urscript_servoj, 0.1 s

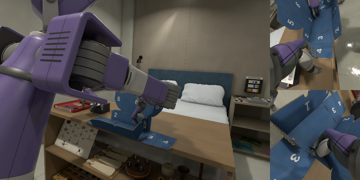R joints 96 25 -81 74 71 -71 -47, 580 -105 837, 22 -47 -86, 2 88 -48, 0, tips 19 38 123, 21 53 120, 5 47 115, -12 109 122. L joints 93 56 -71 77 94 -69 -44, 547 311 887, -11 19 -98, -49 84 22, 73, tips 15 -11 124, 21 -59 126, 4 -139 112, -12 -68 122. Torso joints 427. Base. Camera -211 -473 1192, 86 48 -15, 49 -87 6
servoj([1.6746, 0.4421, -1.4223, 1.2963, 1.2305, -1.2407, -0.8230]) # right
rq_move(255) # right
set_thumb([0.019, 0.038, 0.123]) # right
set_index([0.021, 0.053, 0.120]) # right
set_middle([0.005, 0.047, 0.115]) # right
set_ring([-0.012, 0.109, 0.122]) # right
servoj([1.6272, 0.9761, -1.2354, 1.3428, 1.6430, -1.2027, -0.7747]) # left
rq_move(60) # left
set_thumb([0.015, -0.011, 0.124]) # left
set_index([0.021, -0.059, 0.126]) # left
set_middle([0.004, -0.139, 0.112]) # left
set_ring([-0.012, -0.068, 0.122]) # left
set_torso([0.427])
set_base([0.000, 0.000, 0.0000])

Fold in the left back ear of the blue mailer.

servoj([1.6726, 0.4045, -1.4487, 1.2249, 1.2196, -1.2650, -0.8351]) # right
set_thumb([0.012, 0.064, 0.112]) # right
set_index([0.021, 0.042, 0.116]) # right
set_middle([0.005, 0.045, 0.115]) # right
set_ring([-0.015, 0.113, 0.121]) # right
servoj([1.6304, 0.9669, -1.2360, 1.3289, 1.6428, -1.2064, -0.7790]) # left
rq_move(57) # left
set_index([0.021, -0.057, 0.125]) # left
set_middle([0.005, -0.144, 0.110]) # left
set_base([0.000, 0.000, 0.0003])
